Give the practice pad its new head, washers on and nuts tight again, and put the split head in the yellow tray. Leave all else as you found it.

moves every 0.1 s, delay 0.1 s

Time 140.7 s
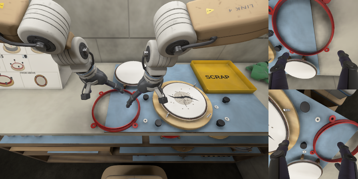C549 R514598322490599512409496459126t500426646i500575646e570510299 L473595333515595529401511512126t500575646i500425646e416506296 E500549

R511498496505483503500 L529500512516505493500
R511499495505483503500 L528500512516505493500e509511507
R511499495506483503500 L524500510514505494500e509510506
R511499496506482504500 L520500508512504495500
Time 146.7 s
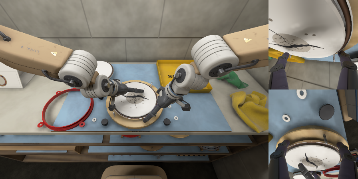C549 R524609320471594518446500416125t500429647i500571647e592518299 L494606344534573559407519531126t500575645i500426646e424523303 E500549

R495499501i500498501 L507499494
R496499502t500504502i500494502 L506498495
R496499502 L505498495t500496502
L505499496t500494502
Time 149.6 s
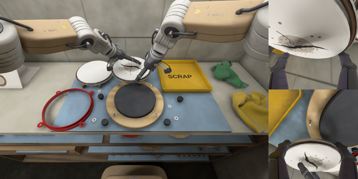C549 R516599361476595522432499427123t500429646i500569647e567519302 L493595387544573552414519547126t500575646i500426646e431528304 E500549

R495497511 L505499505500501499500
R496497506
hold
L506498494t500482505
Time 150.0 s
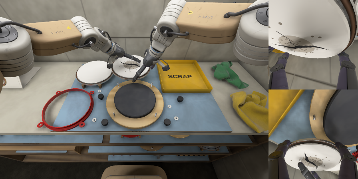C549 R515599365476594522431500428123t500429646i500569647e562521302 L493595391544573552414518548126t500575646i500426646e435530304 E500549

hold
B500499500
Lt500482505 B500493500
B500483500
B501471500
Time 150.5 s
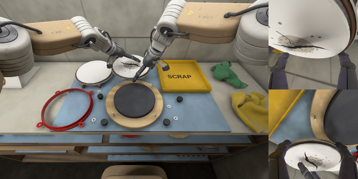C549 R515599365476594523431500428123t500429646i500569647e563521302 L493595391545573552414518548126t500575646i500426646e436530304 E500549

B501460500
B501449500
B502443500
Lt500483504 B502436500
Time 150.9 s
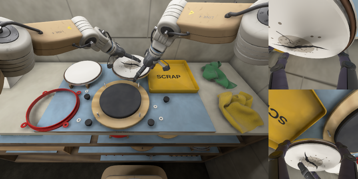C549 R516599365476594523431500428124t500429646i500569647e560521302 L493595391544573552414518548126t500574646i500426646e433530304 E500549

B501436499
B501436499
B502438500
Lt500483505 B502443500
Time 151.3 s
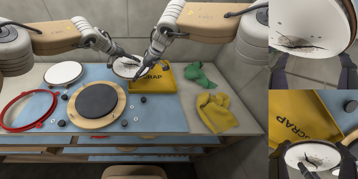C549 R515599365476594523431500428124t500429646i500569647e558521302 L493595391544573552414518548126t500575646i500426646e432530304 E500549

B501451499
B501460499
B501473500
B500485500
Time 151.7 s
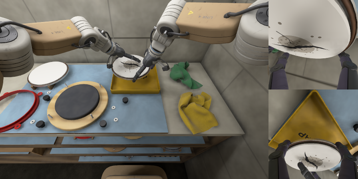C549 R514599365476594523431499428124t500429646i500569647e559521302 L492595391544573552414518548126t500575646i500426646e433530304 E500549

hold
hold
hold
hold
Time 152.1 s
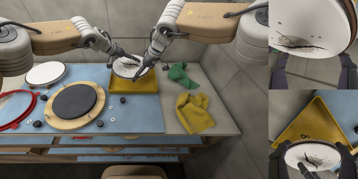C549 R515599365476594523431500428124t500429646i500569647e562521302 L493595391544573552414518548126t500575646i500426646e435530305 E500549

Lt500483506
hold
Lt500482506
hold
hold
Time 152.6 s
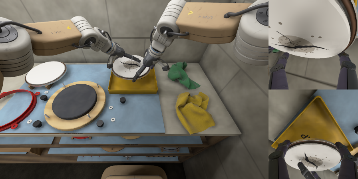C549 R515599365476594523431500428124t500429646i500569647e562521302 L493595391544573552414518548126t500575646i500426646e435530304 E500549

hold
R497500500 L506502493
R497504499 L506506492
R496510499 L506512492t500483505
R496515499 L506517492
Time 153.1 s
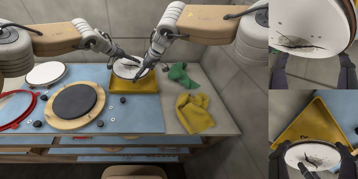C549 R515600365476594523431500428124t500429646i500569647e562522302 L493596391544573552414518548126t500575646i500426646e435531305 E500549

R496519499 L506520493
R497518500 L506520493
R497516501 L506518493
R497512501 L506515493
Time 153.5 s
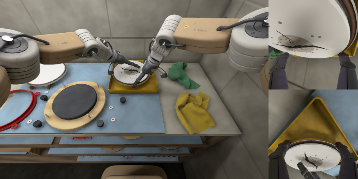C549 R515609364476594523431500428124t500429646i500569647e563527303 L493605390544573552414518548126t500575646i500426646e436536305 E500549

R497509501 L506511494
R497505501 L506507494
R497501501 L507503494t500484504
hold
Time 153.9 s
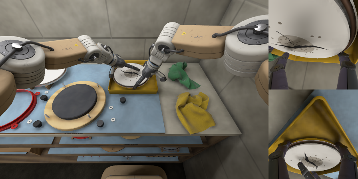C549 R515614364476594523431500428124t500429646i500569647e562530303 L492610390544573552414518548126t500575646i500426646e436540305 E500549

L506499493
Lt500484505
hold
Rt500503501i500495502 L505499495
R500496498t500501500i500498500 L502498498t500484505
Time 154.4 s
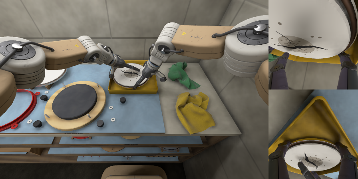C549 R515614364476594523431500428124t500429646i500569647e562530303 L493610390544573552414518548126t500575646i500426646e436540305 E500549

R502491495t500499500i500501500 L499494501
R502480496t500498500i500503500 L499483500t500487504
R501469498 L500471498t500492502
R502467500 L500468497t500497501
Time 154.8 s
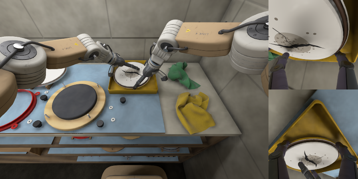C549 R516610363476594524430500428126t500426646i500571647e565527303 L492608391545573552414519548123t500565649i500426646e437539305 E500549

R504470503500497500500 L500471497t500499500
R509480507500491500500 L499480498500497500500t500506498
R512490510500487500500 L499487500500493500500t500510497
R511495509501488500500i500501500 L499492501500488500500t500510497
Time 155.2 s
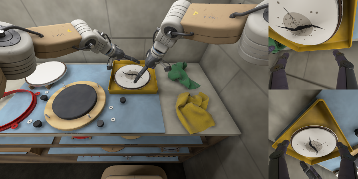C549 R517599365474594522434500424126t500426646i500572647e565521302 L492597391544573552413519546122t500564649i500426646e435532305 E500549

R508498505501491500500 L500496500499486500500
R505499501 L500498498500490500500
R502499499500499500500 L499498498
hold
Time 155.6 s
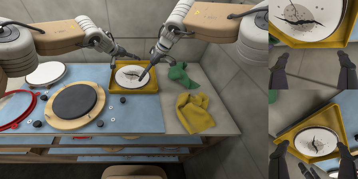C549 R521598369471594519445500416126t500426646i500573647e564522302 L492595392535573559407520531126t500574646i500426646e437531304 E500549

hold
hold
hold
R501498497 L500499497
R501498496
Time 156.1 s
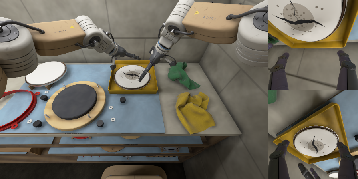C549 R521598369471594519445500416126t500426646i500573647e564523302 L491595392535573559407519531126t500575646i500426646e437530304 E500549

L500499497
R501499497
hold
hold
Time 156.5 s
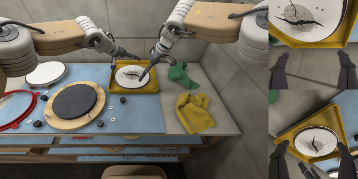C549 R521598368471594519445500416126t500426646i500573647e564522302 L492595392535573559407519531126t500575646i500426646e437530304 E500549

B500502500
B500508500
B500516500
B499525500
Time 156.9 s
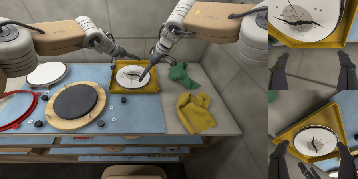C549 R520598368471594519445500416126t500426646i500573647e564522302 L491595392535573559407519531126t500575646i500426646e437530304 E500549

B499533500
B499541500
B499548501
B499554501
